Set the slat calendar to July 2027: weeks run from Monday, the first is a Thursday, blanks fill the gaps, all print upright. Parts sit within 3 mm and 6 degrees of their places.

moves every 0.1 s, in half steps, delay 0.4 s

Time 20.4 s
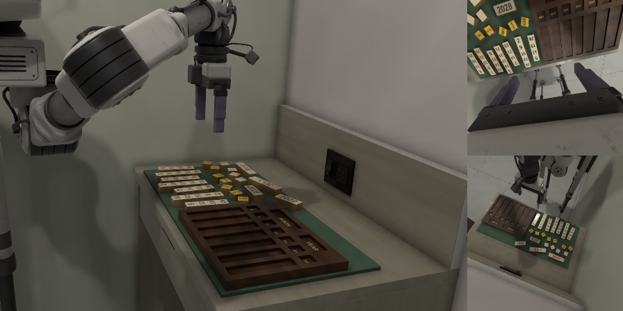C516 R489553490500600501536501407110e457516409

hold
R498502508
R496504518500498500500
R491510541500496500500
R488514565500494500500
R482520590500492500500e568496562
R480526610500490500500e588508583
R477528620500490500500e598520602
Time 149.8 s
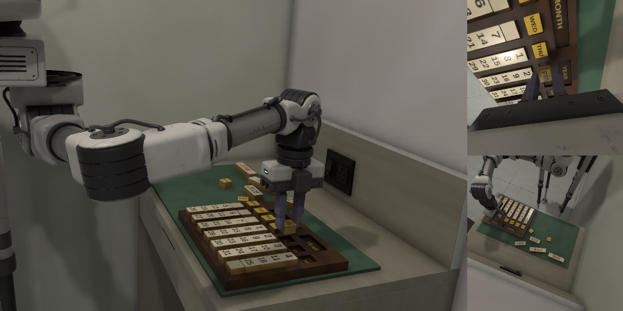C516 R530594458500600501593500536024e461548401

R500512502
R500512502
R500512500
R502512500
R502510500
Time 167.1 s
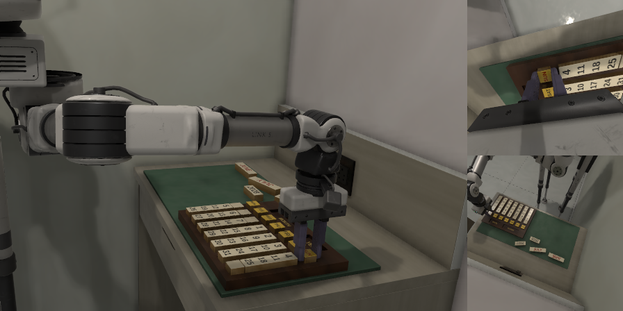C516 R537600439500600501407500463024e456535400

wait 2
R500492500
R500482500
R501474506
R498474518e503482507
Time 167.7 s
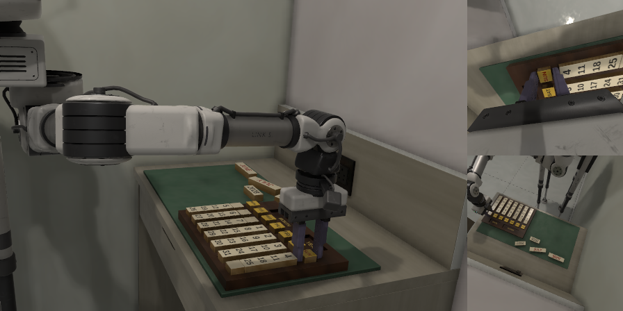C516 R537600439500600501407500463030e456535400

R495478542500496500500e511480513
R492484566500494500504e517482516
R490488592500492500500e528486523
R488490610500490500500e540488531
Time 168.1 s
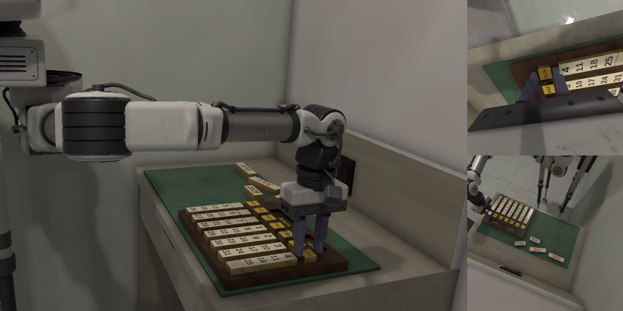C516 R537598439500600501407500463030e456534401

R488492620500490500500e549490539
R485496624500490500500e553492547
R485500624500490500500e554494551
R485500624500490500500e555494557
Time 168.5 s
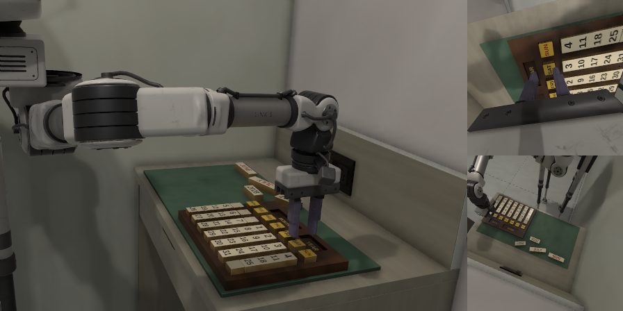C516 R536594452500600501408501460030e460530404

R485500624502490500500e556496562
R485500624502488500500e557500568
R485500622500488500500e553496573
R485502622500490500500e552498581
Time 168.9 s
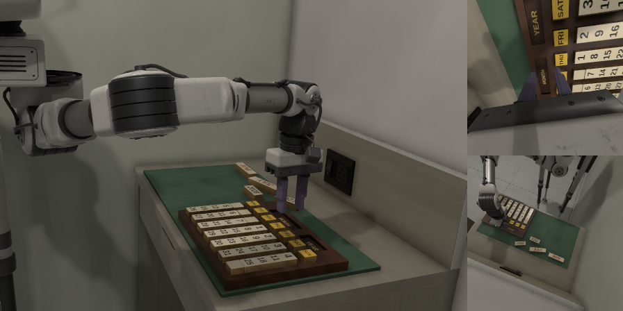C516 R533593475500600500411500454034e471528414

R487502624502490500500e550502587
R487504624502490500500e547508590
R487508614500490500500e540510587
R487512597500492498500e530506578
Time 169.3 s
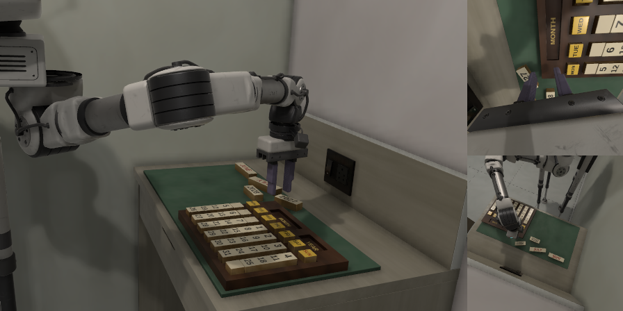C516 R530593504500600500416500446034e482528428

R490516572500494498500
R496518546
R499516524502498500500
hold
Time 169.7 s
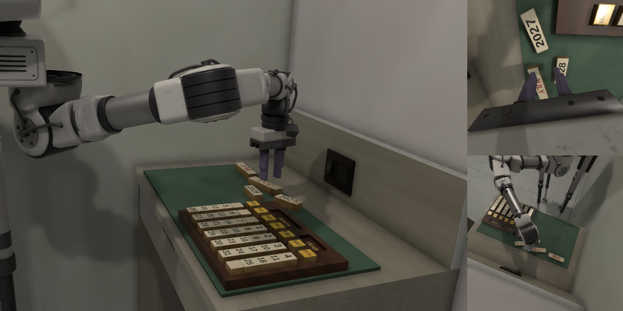C516 R527594529499600500420500440034e492529447

hold
hold
R500500500
R500504500
